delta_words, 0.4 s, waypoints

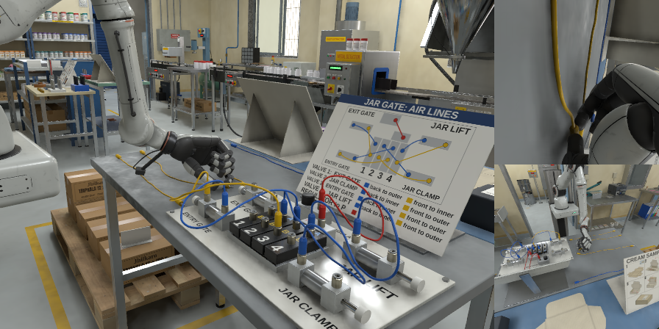R -46 383 1040, 72 57 -39, 48 0 88, 0, tips 24 51 154, 26 80 156, 9 61 104, -14 57 93, -30 56 83. Base. Camera 390, 1 29 96, 100 -2 0

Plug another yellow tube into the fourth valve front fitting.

R up 9 near 2 tipaway 0t503522488i505478487m500499491r500500493l501501494 B500500500
